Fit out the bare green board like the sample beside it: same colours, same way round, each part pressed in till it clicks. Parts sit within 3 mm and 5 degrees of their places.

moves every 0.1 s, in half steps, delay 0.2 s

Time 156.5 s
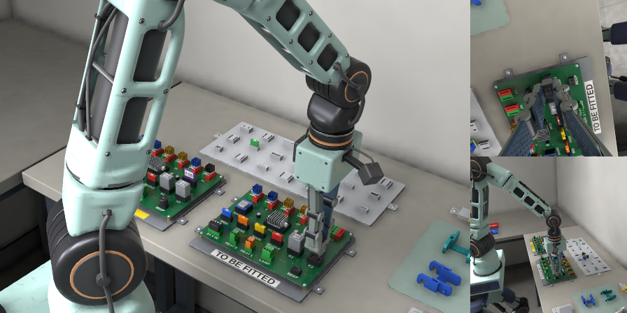C532 R540663455500600501442501418014e487538412

R498506496
R496506492
R496516492
R498526496
R500534498
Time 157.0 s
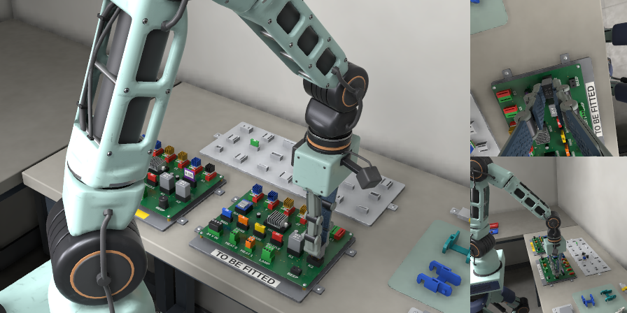C532 R539665455501600501443501418014e487538413

R500538498
hold
hold
R500514498
R500500500
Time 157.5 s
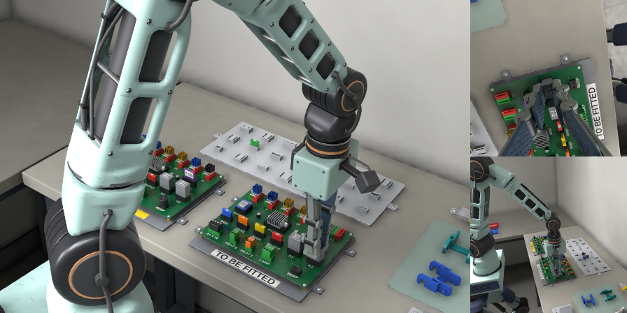C532 R539667455501600500443501418014e489538414

R500496500
hold
hold
R500500500500500500500
hold
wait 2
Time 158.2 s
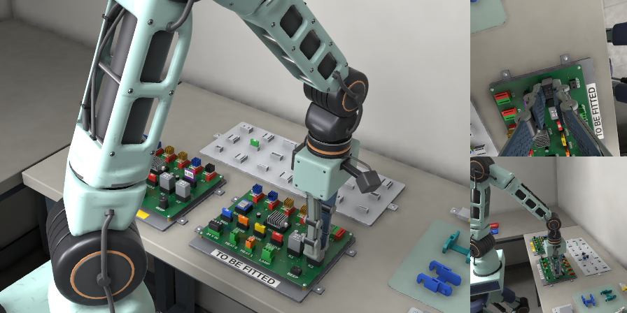C532 R539667455501600500443501418014e489538413

R500500500500500500510
R500500500500500500508
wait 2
R500492502
R500472506
R502462520498506500500
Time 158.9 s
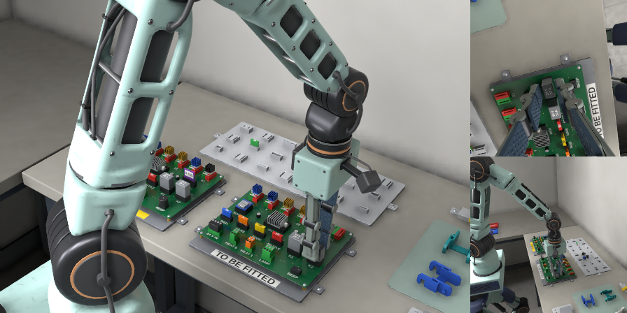C532 R539667455501600500443501418024e489538413

R509470550498522500500
R513484576500538500500
R513496586500550500500
R513500588500558498500
R513502588502564498500
